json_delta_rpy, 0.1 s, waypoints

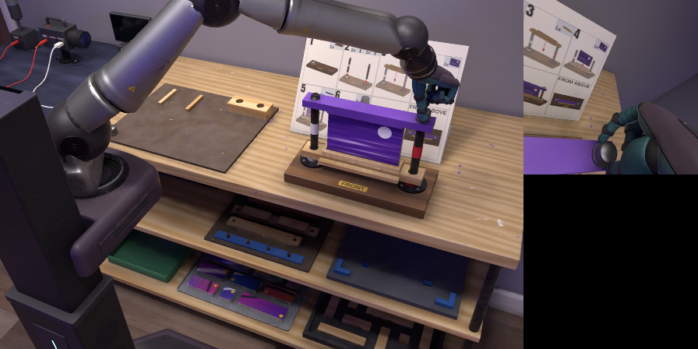R 501 -547 237, 0 0 -100, 87 -49 0, 6, tips 1 31 125, 28 60 125, 7 45 69, -10 42 62, -22 41 55. Base. Camera -499 -653 847, 69 35 -63, 42 -91 -4

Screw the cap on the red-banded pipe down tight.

{"arm": {"position": {"x": 0.0, "y": 0.7, "z": -1.0}, "grip": 0.00, "thumb": {"thumb_x": 16.2, "thumb_y": 10.9, "thumb_z": -3.7}, "index": {"index_x": -9.6, "index_y": -8.4, "index_z": -4.1}, "middle": {"middle_x": 0.0, "middle_y": 0.0, "middle_z": -0.8}, "ring": {"ring_x": 0.0, "ring_y": 0.0, "ring_z": -0.3}, "little": {"little_x": 0.3, "little_y": 0.0, "little_z": -0.5}}, "base": {"forward": -0.2, "left": -0.4, "turn_left": 0.0}}
